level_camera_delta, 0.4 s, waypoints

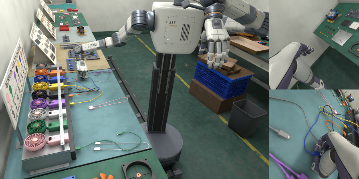R -354 793 1367, -11 99 -7, 48 -1 -88, 2, tips 10 36 104, 18 59 108, 6 45 63, -10 43 56, -22 42 51. L 277 293 690, 0 100 0, -4 0 100, 96, tips 15 12 123, 21 -106 124, 4 -106 125, -13 -107 122, -28 -104 102. Base. Camera 791, 3 54 84, 100 -5 0

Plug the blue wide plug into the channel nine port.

R499502500500500500498t504509497i503484490m500500500r500500500l501499501 L500500501 B500500500
